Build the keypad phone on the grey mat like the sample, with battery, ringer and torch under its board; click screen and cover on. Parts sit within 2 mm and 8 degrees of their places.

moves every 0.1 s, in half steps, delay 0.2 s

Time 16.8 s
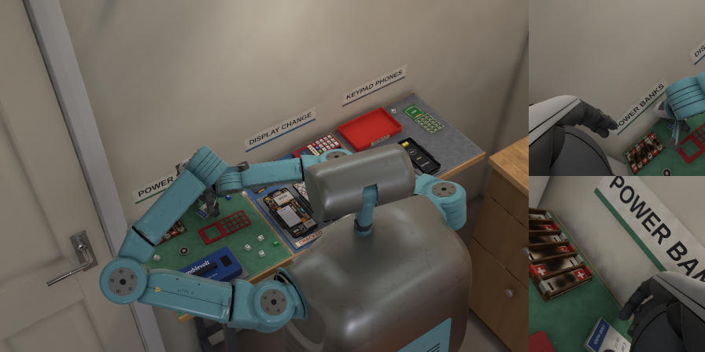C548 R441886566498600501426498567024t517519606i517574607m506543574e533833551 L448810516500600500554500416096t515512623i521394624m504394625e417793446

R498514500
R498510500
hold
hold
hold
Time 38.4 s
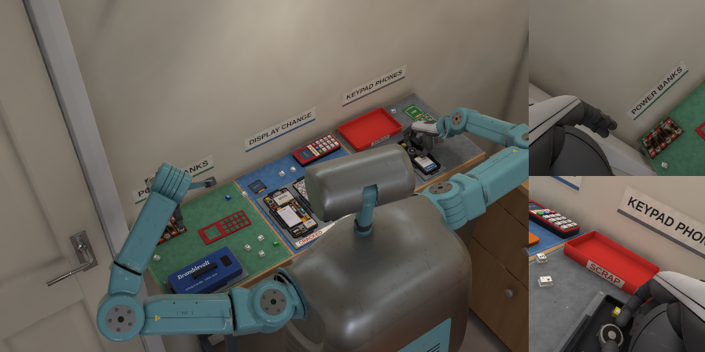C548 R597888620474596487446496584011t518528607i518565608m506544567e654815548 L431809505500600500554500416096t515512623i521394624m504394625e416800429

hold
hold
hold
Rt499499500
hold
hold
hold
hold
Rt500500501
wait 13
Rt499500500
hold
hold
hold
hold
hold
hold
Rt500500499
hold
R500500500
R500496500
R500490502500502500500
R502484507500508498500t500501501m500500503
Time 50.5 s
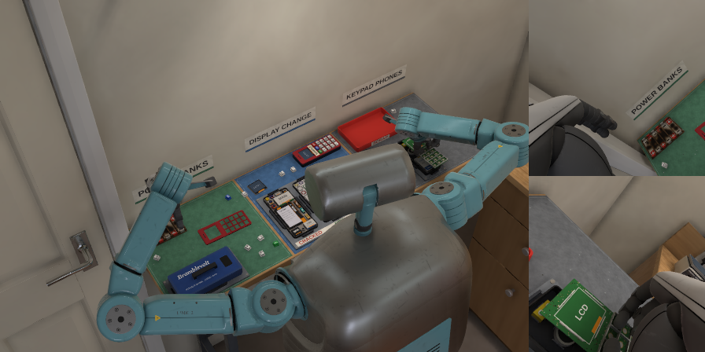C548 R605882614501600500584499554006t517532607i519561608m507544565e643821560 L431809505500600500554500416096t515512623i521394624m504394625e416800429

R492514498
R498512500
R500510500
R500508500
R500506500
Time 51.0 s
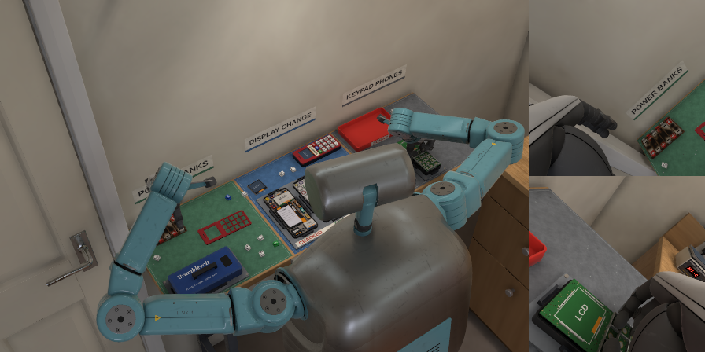C548 R601885614499600500587501550006t517532607i519561608m507544565e640822563 L431809505500600500554500416096t515512623i521394624m504394625e416800429

R500504500
hold
hold
hold
Rt500502499i500498499
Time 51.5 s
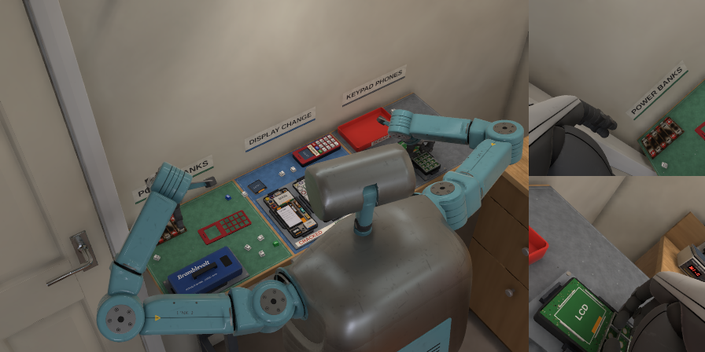C548 R601886614499600500587501550006t517532607i519561608m507544565e640822563 L431809505500600500554500416096t515512623i521394624m504394625e416800429

Rt500499500i500499500
Ri500501500
Rt500498500i500502500
Ri500503500
Rm500499503
Ri499502500m500500506
Rm500500506
Ri499500500m500500506
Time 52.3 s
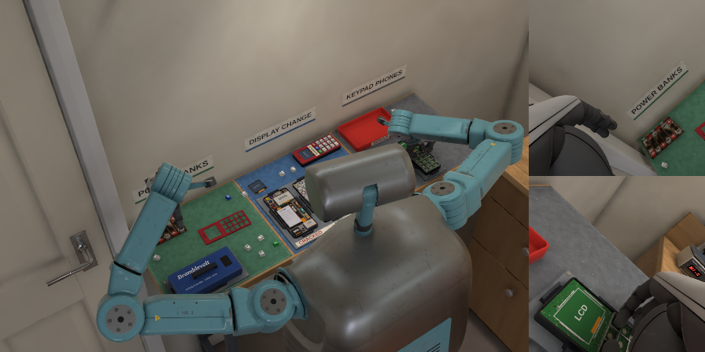C548 R601886614499600500587501550009t517530607i519563608m507544565e640822563 L431809505500600500554500416096t515512623i521394624m504394625e416800429

hold
hold
R500496500m500500501
R500490502
R497484512500494500500
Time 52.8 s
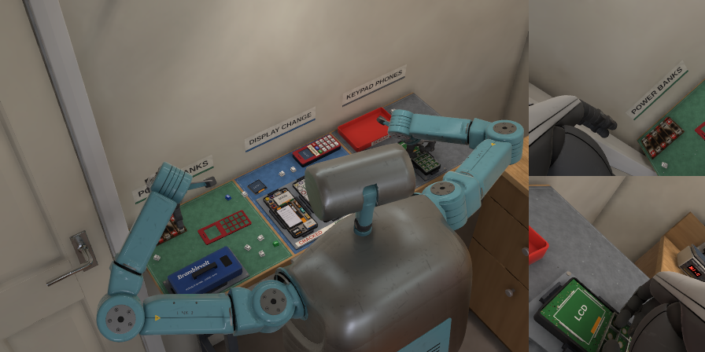C548 R601886614499600500587501550009t517530607i518564608m507543573e640822563 L431809505500600500554500416096t515512623i521394624m504394625e416800429

R497482522500488500500t500503500i500497500
R493482537500478500500t501503499i501498499
R490484549502470499500i500498500
R487488561502464499500i500498499
R487492567502462499500t500502499i500497499m500500498
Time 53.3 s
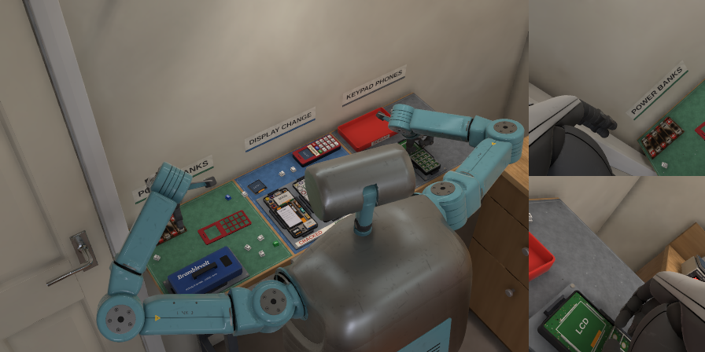C548 R600882618499600499582501557007t517531607i518562608m507543574e639822563 L431809505500600500554500416096t515512623i521394624m504394625e416800429

R487496569502462499500t500499500i500499500m500500501
R487498569502460499500t500501499i500498499m500500499
R487498567502460499500t500500501i500501501m500500502
R487498567504460499500
R485500568504460501500
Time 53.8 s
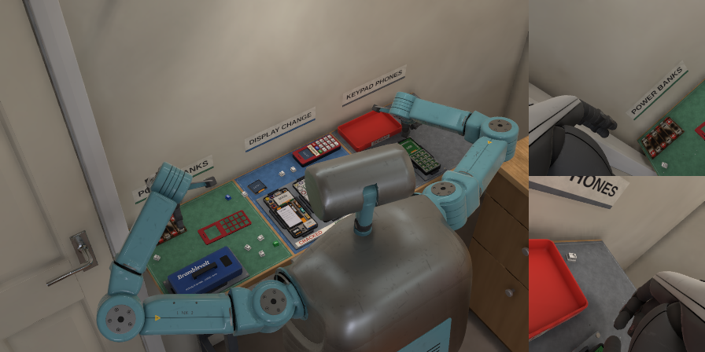C548 R596880635501600501558499581004t518533606i518560607m507543573e636822566 L431809505500600500554500416096t515512623i521394624m504394625e416800429

R487504569504460501500
R487506569502460500500
R487506569502460499500e466504520
R485508566504462501500e464502520
R487512559504464501500
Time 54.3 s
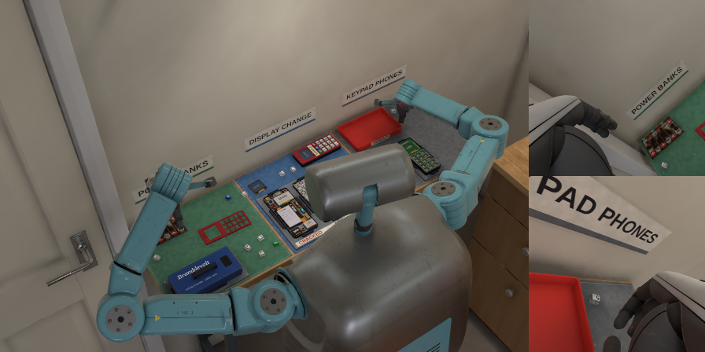C548 R593881653501600502525497597004t518533607i518561608m507543574e630824570 L431809505500600500554500416096t515512623i521394624m504394625e416800429

R492516548504472501500
R493516535502480500500
R497516520502488500500
R498512510502494500500i500501500
hold
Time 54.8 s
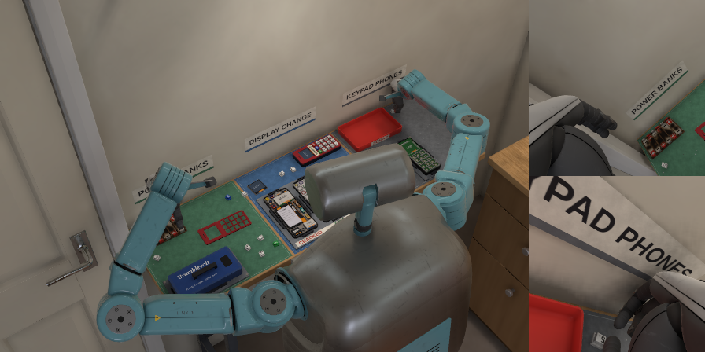C548 R590884667500600504497496600004t518533607i518560608m507543574e620826575 L431809505500600500554500416096t515512623i521394624m504394625e416800429

Ri500503500
Ri500505501
Ri499505501
Ri499506501
Ri499507501
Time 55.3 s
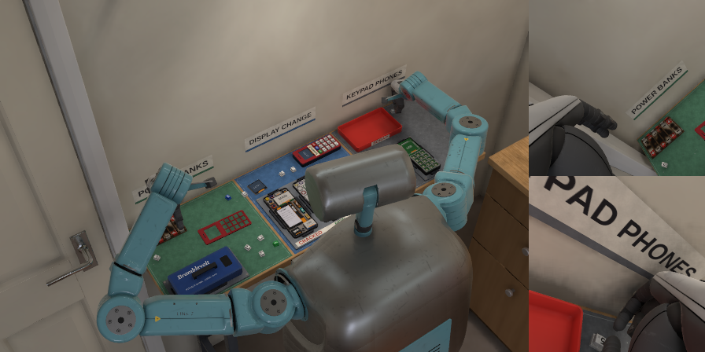C548 R590885668499600507495493600002t518533607i518558607m507543574e620827575 L432809505500600500554500416096t515512623i521394624m504394625e416800429

hold
R493504504i499508502
hold
Ri499508502
hold
Ri499508501
hold
Ri499508501
R490506506494498499500
R490510506492498498500
R488518507i499508502
R486526507490498498500
R484526506
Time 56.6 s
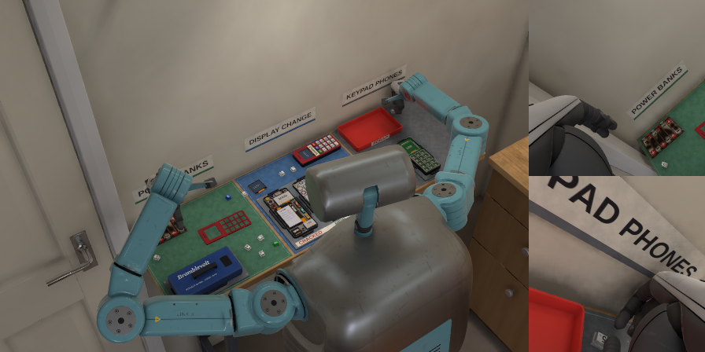C548 R590885668499600507495493600004t518533607i518561608m507543575e620827575 L432809504500600500554500416096t515512623i521394624m504394625e416800429

R484520506t500503500i500501501
Rt500505500i501495500
Ri501494500
Ri501494500
Ri500501500
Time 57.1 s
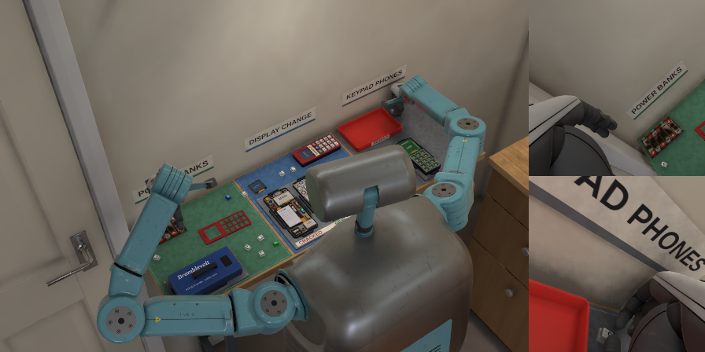C548 R590889668499600507495493600001t518535607i518559608m507543575e618828575 L432809504500600500554500416096t515512623i521394624m504394625e416800429

Ri500502500
Rt500501500
Rt500503501
Rt500503501
Rt500503501
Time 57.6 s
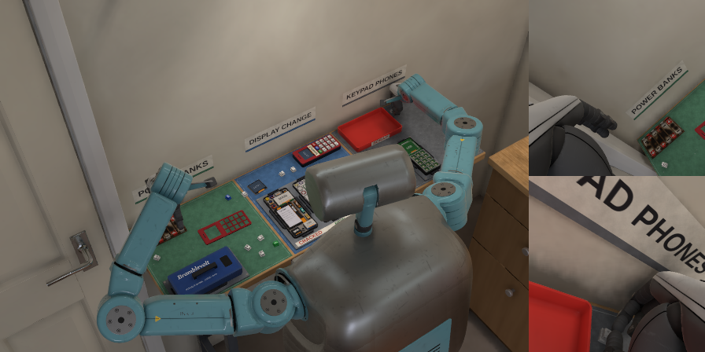C548 R590889668499600505495495600000t518539606i519553607m507543575e617828576 L432809505500600500554500416096t515512623i521394624m504394625e416800429

Rt500499500i500499500m500500499
Rt500501498i500497499m500500497
Rt501503498i501496499
Rm500500497
Rm500500497
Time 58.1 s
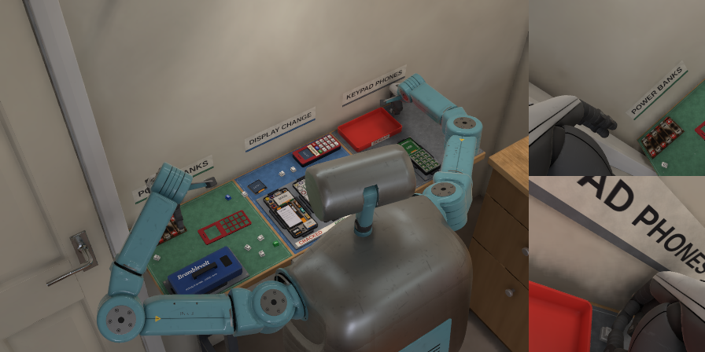C548 R590889668500600504495496600000t518541606i519552607m507543574e617828576 L432809505500600500554500416096t515512623i521394624m504394625e416800429

Ri500497499m500500497
Rm500500497
hold
Rt500501499i500501500m499500500
Rt500496500i499506501m499500502
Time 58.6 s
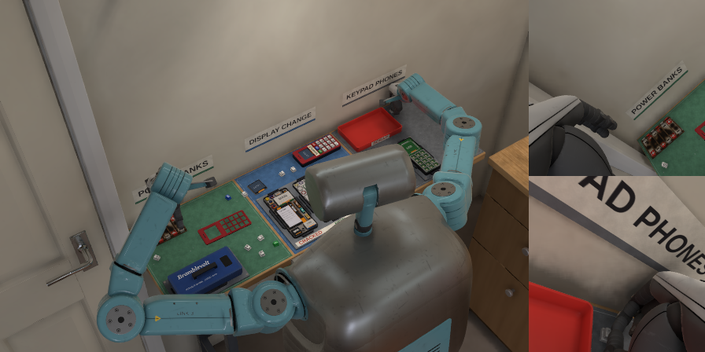C548 R589889668500600504495496600000t518541606i519551607m507543568e616828576 L432809505500600500554500416096t515512623i521394624m504394625e416800429

Rt500493501i499510501
Rt500493501i498511501m500500502
Ri498511502m500500502
Ri498512503m500500502
Ri498512503m500500502
Ri498514504m500500502
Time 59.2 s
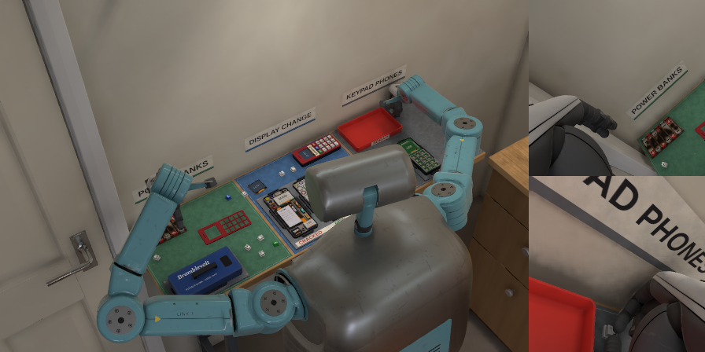C548 R589890668500600504494496600000t518534606i519554605m506543571e617829575 L432809505500600500554500416096t515512623i521394624m504394625e416800429

R493498504i498514504m500500502
R495494505i497515505m500500502
R495486505i497516505
R495480505500498500500i497515505
R495480505i498514504
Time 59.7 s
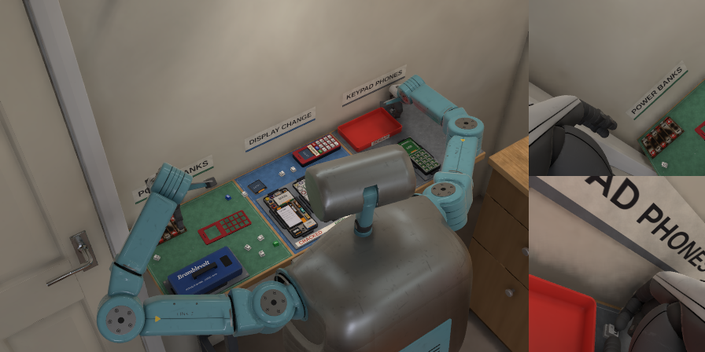C548 R590890667500600504494496600003t518533606i519558605m506543574e618828575 L432809505500600500554500416096t515512623i521394624m504394625e416800429

R493480504
Ri499509501
Ri499506500
Ri500504499
Ri500503499
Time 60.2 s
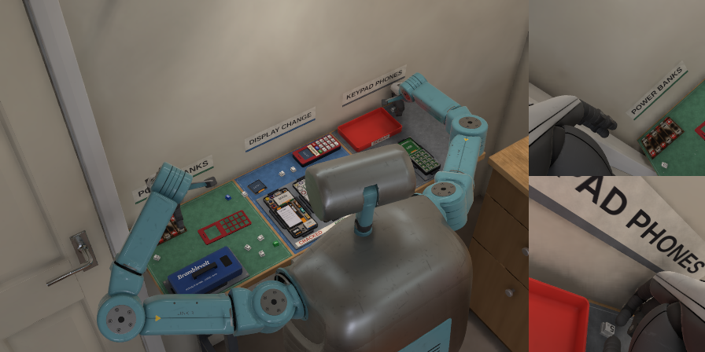C548 R591887667500600504494496600007t518533606i517567610m506543574e620827575 L432809505500600500554500416096t515512623i521394624m504394625e416800429

Ri500503499
Ri500502500
hold
Ri500502500
Ri500502500
Ri500502500
Ri500502500
hold
Ri500502500
Ri500502501
hold
Ri500502501
R491494504500498498500
hold
Ri500502500
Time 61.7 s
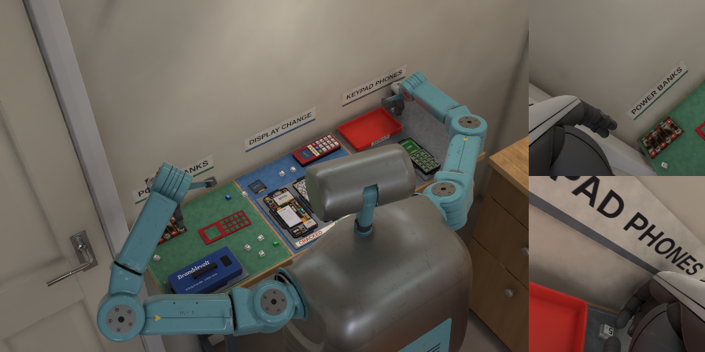C548 R590887667500600504494496600005t518533606i518562608m506543574e619827575 L432809505500600500554500416096t515512623i521394624m504394625e416800429

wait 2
R490496506502494500500
R489498510502490500500
R486502513501486502500
R484508515500486502500i499505501
R482514514
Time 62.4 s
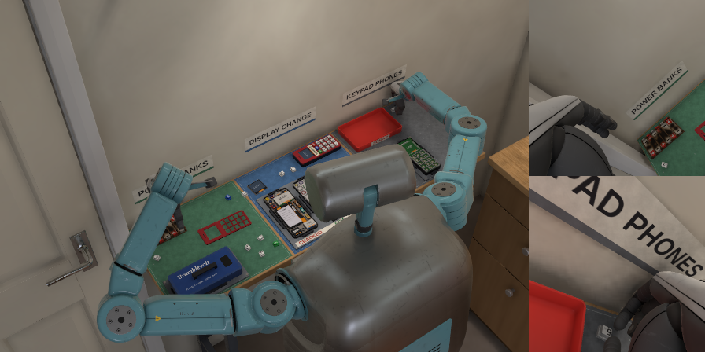C548 R591887668500600505491495599003t518533606i518558607m506543574e619827575 L432809505500600500554500416096t515512623i521394624m504394625e416800429

R483518512t500502500i500501502
Rt500505500i500497502
R482516508i500497501
Rt500504500i500498501
Rt500503500
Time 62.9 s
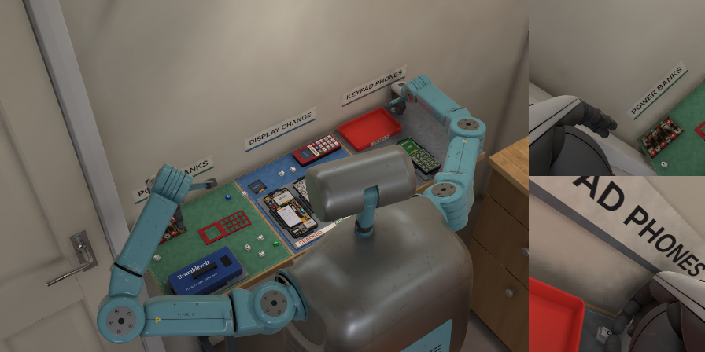C548 R591888670498600509487491599000t518535606i519551607m506543574e619829575 L432809505500600500554500416096t515512623i521394624m504394625e416800429

Rt500503500
Rt500505500
Rt500506499
Rt500502499i500501500
Rt500502498i500500499m500500498
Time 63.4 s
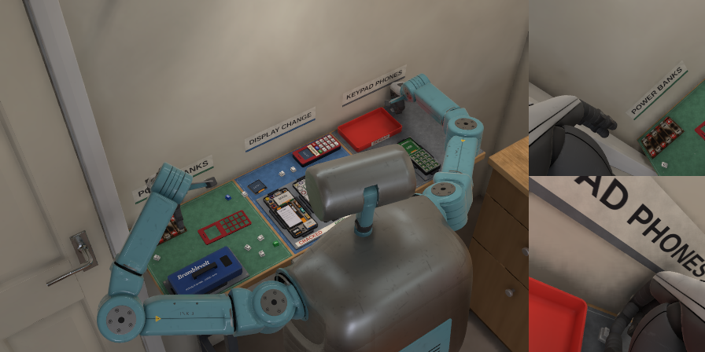C548 R590889670498600507487493599000t517538607i519549608m506543574e617829575 L432809505500600500554500416096t515512623i521394624m504394625e416800429

Rt501501498m500500497
Rt501502498
Rt501501499i500502500
Rt500498499i499507500m500500501
Rt500495500i499512501m500500502
Rt500495500i498513501
